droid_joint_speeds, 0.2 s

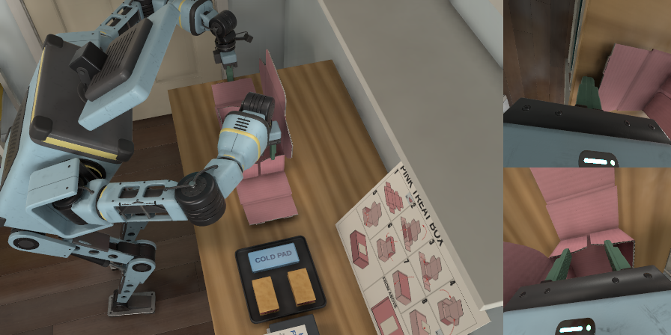R joints 142 23 -99 86 -75 89 -34, 560 -98 92, 0 -1 -100, -99 -10 0, 62. L joints 122 65 -86 105 -83 83 -134, 515 322 14, 3 -21 -98, 10 -97 21, 0. Torso joints 277. Base. Camera 447 -999 1271, 6 59 -80, 99 -13 -3

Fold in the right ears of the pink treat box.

[-0.01, 0.00, -0.01, 0.00, -0.01, -0.01, 0.00, 0.43, -0.05, 0.04, 0.05, 0.00, 0.10, -0.11, -0.05, 1.00, 0.000, 0.000, 0.000, 0.00]
